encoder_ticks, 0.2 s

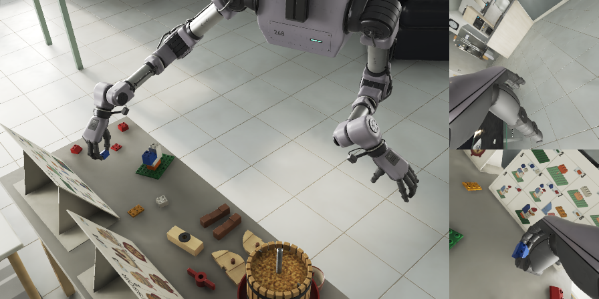R joints -2 48 77 59 -44 -17, 445 -593 65, 0 0 -100, 100 3 0, 26, tips 15 27 124, 22 68 125, 5 68 125, -12 41 57, -27 39 53. L joints -30 -1 125 -41 -94 69, 203 379 111, -18 7 -98, -23 -97 -3, 96, tips 15 12 123, 26 -105 124, 5 -106 125, -16 -106 122, -40 -102 103. Torso joints 496. Base. Camera 1364 515 1212, -64 -41 -65, -50 87 -5
2025,2592,2926,2717,1551,1859,26,15,27,124,22,68,125,5,68,125,-12,41,57,-27,39,53,1705,2034,3471,1580,983,2833,96,15,12,123,26,-105,124,5,-106,125,-16,-106,122,-40,-102,103,496,0,0,2048

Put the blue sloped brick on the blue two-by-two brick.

1961,2595,3023,2561,1563,2118,11,18,48,118,21,56,122,5,57,121,-12,42,56,-27,39,52,1705,2035,3471,1580,984,2833,96,15,12,123,26,-105,124,5,-106,125,-16,-106,122,-40,-102,103,496,0,0,2048
